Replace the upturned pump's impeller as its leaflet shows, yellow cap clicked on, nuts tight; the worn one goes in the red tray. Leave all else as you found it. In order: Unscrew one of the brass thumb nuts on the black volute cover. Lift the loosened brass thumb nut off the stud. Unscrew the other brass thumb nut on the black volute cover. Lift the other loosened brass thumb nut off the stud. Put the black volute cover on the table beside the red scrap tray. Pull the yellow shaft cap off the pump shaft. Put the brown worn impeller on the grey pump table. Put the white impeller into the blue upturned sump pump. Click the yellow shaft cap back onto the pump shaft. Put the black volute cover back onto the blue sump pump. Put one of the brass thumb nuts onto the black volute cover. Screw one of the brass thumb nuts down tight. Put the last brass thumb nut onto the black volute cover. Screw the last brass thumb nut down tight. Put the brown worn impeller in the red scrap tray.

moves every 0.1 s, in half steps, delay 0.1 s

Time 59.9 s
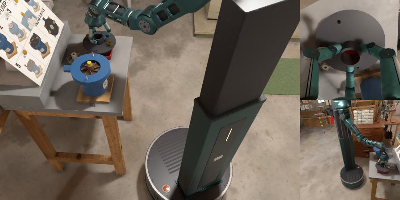C554 R435740523500600500559500419042t500471652i526515652m474515652e501674475

R500524500e502542498
hold
hold
hold
hold
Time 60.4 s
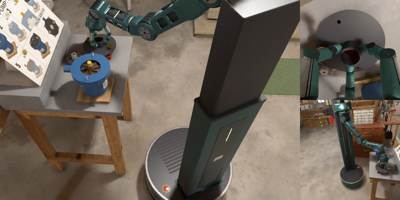C554 R435744523500600500559500419042t500471652i526515652m474515652e501682474

hold
R500504500
R500510500
R500510498
R500508500t500517494i480488491m521487491
R502506500t500506499i493496498m507495498
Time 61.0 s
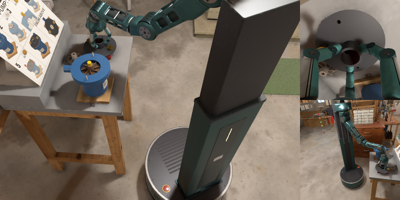C554 R434746523500600499559500419042t500471652i526515652m474515652e501682475

R502504500t500499500i501500500m499500500
Rt500499500
Rt500498499i501501499m499501499
R500502500i502501500m499501500
Rt500495500i505503500m496503500
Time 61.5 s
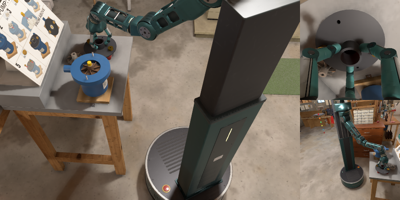C554 R435747523500600500559500419047t500469652i527516652m472516652e501682475

Rt500489500i508505500m492505500
Rt500491500i507504500m493504500
Rt500495500
R500496500
R500482500
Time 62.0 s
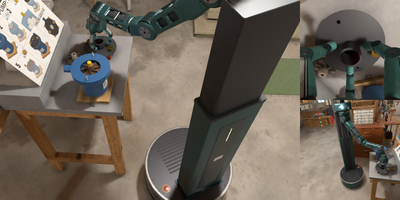C554 R435747523500600500559500419066t500459652i535520652m464521652e501682475

R500464498t500501500i499499500m501499500
R500446490500502500500t500507500i494497500m506496500
R496434477500504500500t500511500i490494500m510494500
R491432454500504500500t500511500i490494500m510494500
R487434431t500501500i499499500m502499500
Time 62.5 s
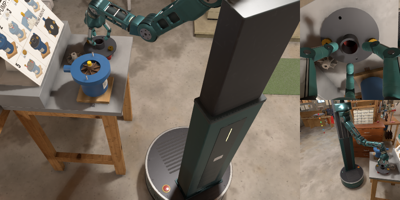C554 R434737521499600500558500418055t500465652i531518652m469518652e501683473

R487444415t500507498i491495497m510494497
R488452407t500503500i497498500m503498500
R491458403t500503501
R495458404t500500501i499499500m502499500
R499458403498498498500t500510496i487493495m514492494
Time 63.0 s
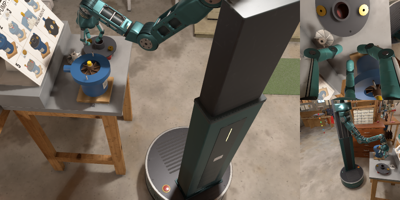C554 R431722499499600500557501418037t500473652i523513652m477513652e500686463

R503458403t500501500i499500500m501499500
R509458404500498498500i503502502m496502502
R513458405
R514462411498498498500
R517466420
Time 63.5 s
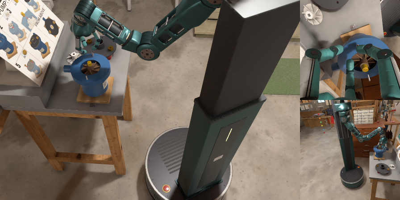C554 R433710473499600501558501419034t500474652i522513652m479512652e499687451

R514478435498498500500
R514492452
R508502473
hold
R500500500
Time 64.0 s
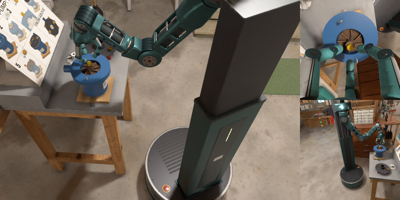C554 R436706458499600500559500419036t500474652i523513652m478513652e500688444

hold
hold
hold
R498512498
R498526498
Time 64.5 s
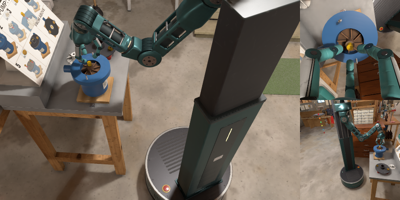C554 R436706458500600500559500419036t500474652i523513652m478513652e500688444

R498534500
R500532500
R500526500
R500520500
R500510500
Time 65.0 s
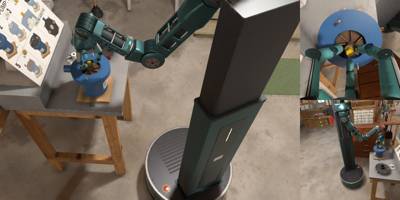C554 R436713458500600499559500419036t500474652i523513652m478513652e503690444

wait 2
Rt500502500i498499500m502499500
Rt500504500i496498500m504498500
Rt500505500m504497500
Rt500504500i496498500m504497500
Rt500504500i496498500m504497500
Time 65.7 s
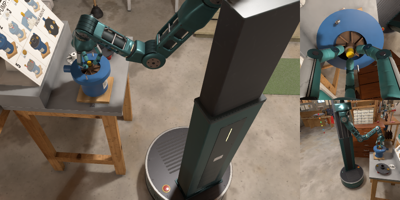C554 R436715458500600500559500419029t500477652i520511652m481511653e503690444

Rt500504500i496498500m505497500
Rt500504500i496498500m505497500
Rt500504500i496498500m505497500
Rt500504500i496498500m505497500
Rt500500501i498499500m500500499
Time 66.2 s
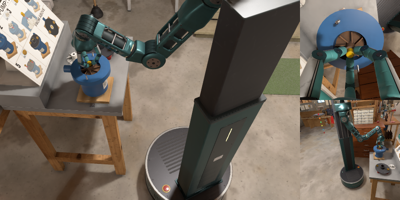C554 R436715457500600500559500419016t500483652i515508653m487508653e503690444

Rt500513493i482490489m519489488
Rt500527482i467481472m534480470
R500498500t500529480i465480469m537479468
R500486500t500525484i469482475m533481473
R500474500t500526483i468482473m535480470
R500464500t500529480i465480468m538478464
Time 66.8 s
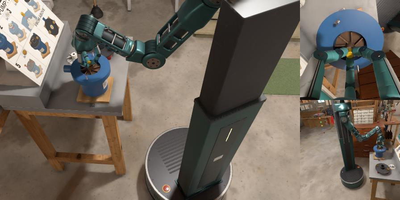C554 R436714458500600500559500419011t500486651i512507651m488507652e503690444

R502470500t500524485i470483476m533481472
R500482500
hold
hold
hold
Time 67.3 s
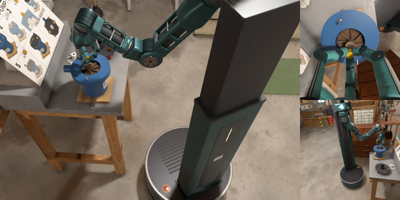C554 R436708458500600500559500419011t500487651i512507651m488507652e501688444

R520506499
R541514498
R557522497
R565524498
R557528499500500498500
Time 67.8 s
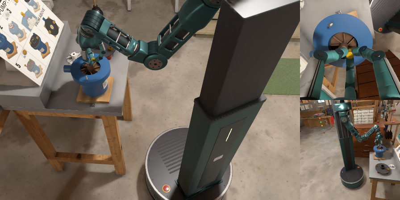C554 R443711457499600500559500419011t500487651i512507651m488507652e507692444

R541530498
R520530499i470484477
R506526499t500519490i476487484m526484481
R500516500t500507497i491495496m510494495
R500506500t500499500i501500500m499500500
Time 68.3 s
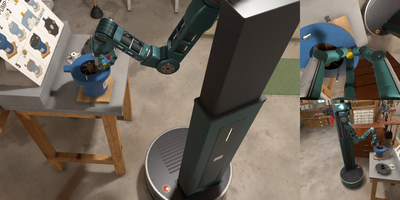C554 R452718457500600500559500419011t500486651i512507651m488507652e517697444

hold
R500502500t500499499i501501499m499501499
Rt500498499i501501499m499501499
Rt500494500i505503500m494503500
Rt500489501i509505501m490506500
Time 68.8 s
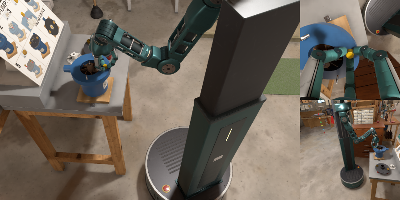C554 R452719457500600500559500419017t500483651i514508651m486508652e518698444

Rt500492501i507504501m492505500
R500498500m493504501
R500492500m497502500
R500480500m500500501
R496470501t500497500i503502500m499501500
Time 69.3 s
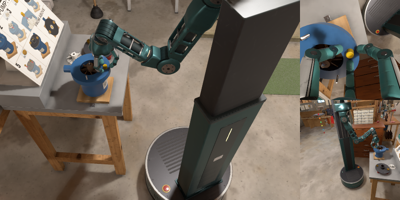C554 R452718457500600500559500419037t500474652i522513652m476514652e517697444

R486470502500496500500
R469476503500494500500
R449486502500490500500
R439494503500490500500
R443502503500490500500
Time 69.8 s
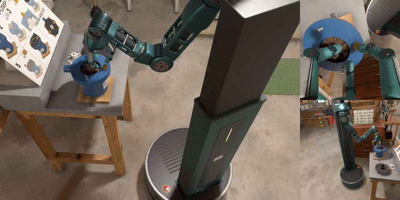C554 R446712457500600500563500422042t500471652i525514652m475515652e510694444

R457512501500492502500
R476522500
R490528500502498502500
R498528500
R500522500
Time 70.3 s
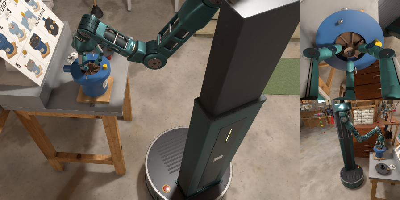C554 R436716458500600500567500426042t500471652i525514652m475515652e505691444

hold
hold
Rt500501500i499499500m501499500
Rt500504500i496498500m504497500
hold
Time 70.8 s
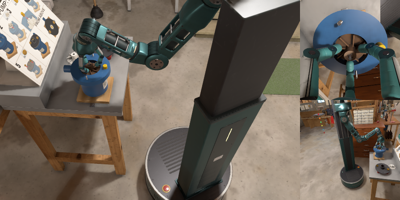C554 R436719458500600501567501426041t500471652i525514652m475514652e506692444

Rt500504500i496498500m504497500
Rt500504500i496498500m504497500
Rt500504500i496498500m504497500
Rt500504500i496498500m505497500
Rt500504500i496498500m505497500
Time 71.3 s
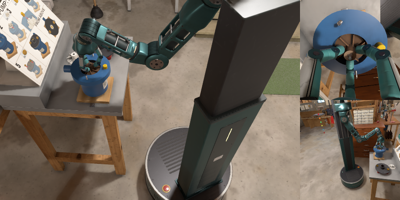C554 R436719458500600500567501426027t500478652i519511652m482511653e506692444

Rt500504500i499500500m500500499
Rt500503499i495497498m506497497
Rt500507496i489494494m512493493
Rt500509495i487492493m514492493
Rt500508496i489494494m513493494
R502490500t500507497
R500476500
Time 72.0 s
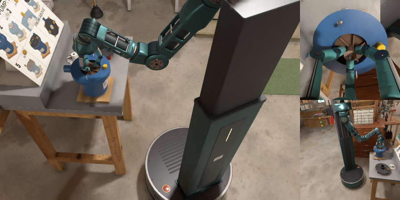C554 R436719458500600500567501426022t500481652i517510652m483510652e506692444

R500460500
R502450500
R500452500
R500464500
R500478500i489494495
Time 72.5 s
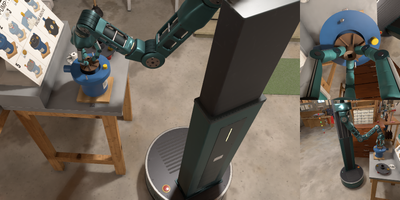C554 R436709458500600500567501426022t500481652i517510652m483510652e502690444

hold
hold
hold
R506494515
R513488530
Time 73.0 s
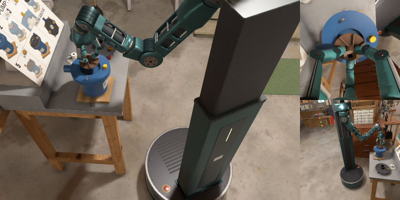C554 R436706458500600500567501426022t500481652i517510652m483510652e501689444

R524492550498500500500
R534500566
R544506578
R548508578
R553512575
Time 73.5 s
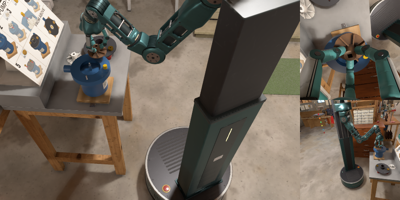C554 R445706474500600500567500426022t500481652i517510652m483510652e505691451

R556514572
R553516563
R545516552
R533518536
R521518522502500498500
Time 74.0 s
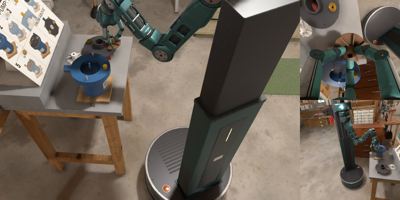C554 R458710491500600499567500426022t500481652i517510652m483510652e515695458

R511512510
hold
hold
hold
R500502500
R500512500e502512500
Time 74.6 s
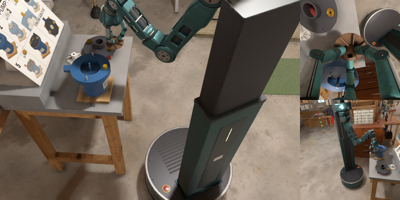C554 R460712492500600500567500426022t500481652i517510652m483510652e518696458

R500524500e500526502
R500536500e500538502
R500546500e504544501
R500554500e506546499
R500550500e506546499
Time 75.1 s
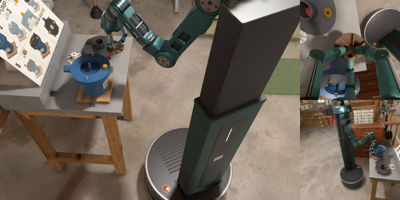C554 R460721492500600500567500426022t500481652i517510652m483510652e518704458

R502544500e502542500
R502542500e502542500
R500538500e500542502
R500538500e498542502
R500542500e500542500
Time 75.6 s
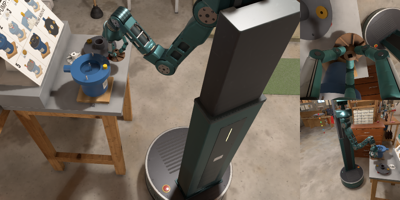C554 R460733492500600500567500426022t500481652i517510652m483510652e519715458

R500544500e502542500
R500540500e500540502
R500540500e500542502
R500540500e500542502
R500540500m512494495e500542502
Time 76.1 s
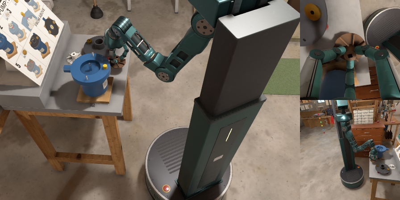C554 R460745492500600500567500426022t500481652i517510652m483510652e519726458

R500538500e498540502
R500530500e493538503
R500516500e493526503
hold
hold
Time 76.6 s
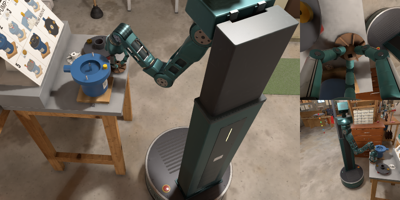C554 R460752493500600500567500426022t500481652i517510652m483510653e518736458

hold
hold
hold
R500508500
R500512500
R500512500
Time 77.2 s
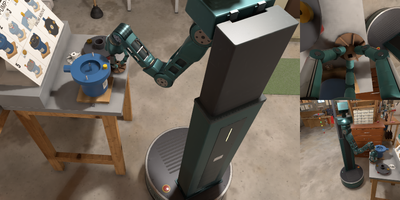C554 R460752493500600500567500426022t500481652i517510652m483510653e518736458

R500510500t500506498i491496496m509495496
R500508500t500502499i497498499m503498499
R500506500500500502500t500499500i501500500m499500500
Rt500499500i501501500m499501500
Rt500498500i501501500m498501500
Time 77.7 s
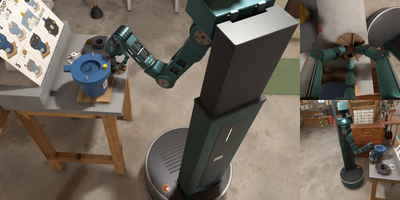C554 R460755492500600500567500426024t500480652i518510652m483510653e519737458

Rt500498500i502501500m498501500
Rt500494500i505503500m494503500
Rt500494500i506503500m493504500
Rt500495500
hold
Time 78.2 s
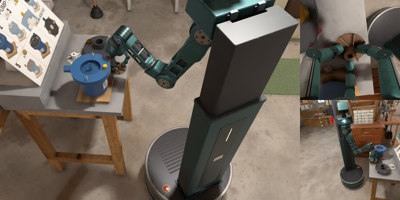C554 R460755492500600500567500426036t500474652i523513652m477513653e520737458

R500498500
R500492500
R500478500
R495468503
R483470507
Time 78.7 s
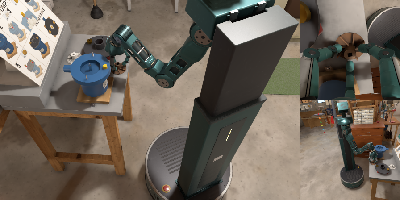C554 R460753492500600500567501426042t500471652i525514652m474515653e519737458

R463478514
R437486525
R420492532500498500500
R410494534
R403496535500498500500
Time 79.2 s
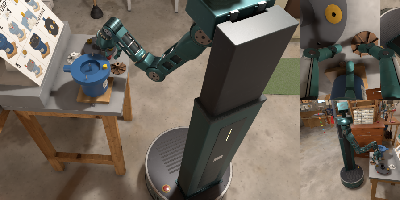C554 R448748497500600500567500426042t500471652i525514652m474515653e507730463

R401496535
R402496531
R401496527502498502500
R401496523
R408496516501498504500
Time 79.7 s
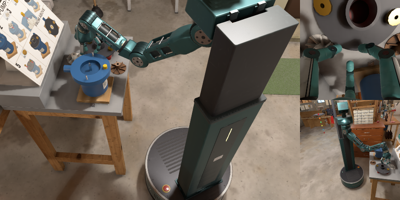C554 R422746506501600500568499427042t500471652i525514652m474515653e489713470

R421496510501498504500
R440498507
R459498506500498502500
R479500503
hold
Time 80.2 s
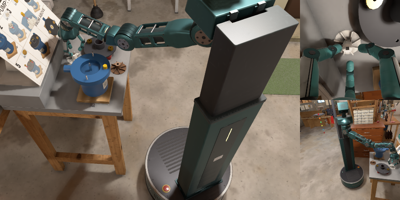C554 R403746509501600500570499428042t500471652i525514652m474515653e477692473

hold
hold
R500512500
R500526500
R500534500
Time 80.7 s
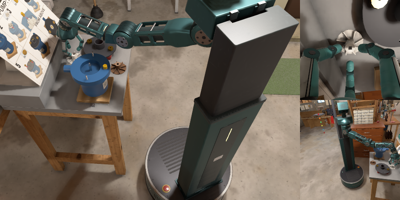C554 R402747509500600500570500428042t500471652i525514652m474515653e476691473

R500532500
R500526500
R500518500
hold
R500502500
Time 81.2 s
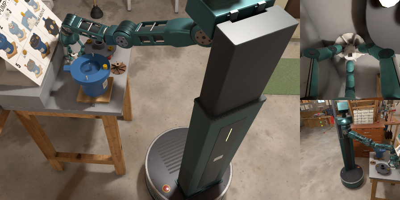C554 R403754509500600500570500428042t500471652i525514652m474515653e476691473

hold
Rt500502500i498499500m503498499
Rt500504500i496498500m505497499
Ri496498500m505497500
Rt500504500i496498500m504498500
Rt500504500i496498500m504498500
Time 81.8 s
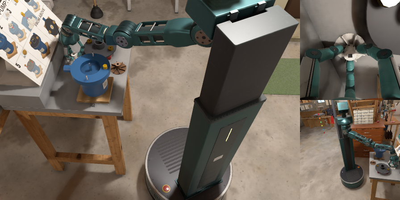C554 R402754509500600500570500428033t500475652i522512652m479512652e476691473

Rt500504500i496498500m504497500
Rt500504500i496497500m504498500
Rt500504500i496497500m504498500
Rt500499500i499499499m501499499
Rt500504498i493496496m507496496
Rt500509496i487493493m513492493
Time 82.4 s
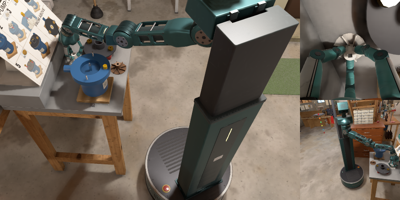C554 R402754509500600500570500428024t500480653i517510653m483510653e476691473

Rt500513494i484491491m516491491
R500498500
R500490500m515491492
R500480500t500511495
R500476500
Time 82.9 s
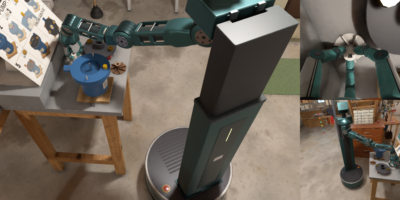C554 R402754509500600500570500428021t500481651i516509652m484509652e476691473

R500478500i485491492
R500486500
hold
hold
hold
R500494500
